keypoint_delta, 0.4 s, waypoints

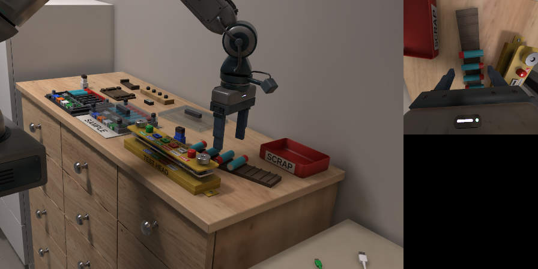R 89 369 937, -1 100 0, -61 0 -80, 79. Base. Camera 1336, 3 36 93, 100 -7 0

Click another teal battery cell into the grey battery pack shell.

R522503477500499502502501501 B500500500
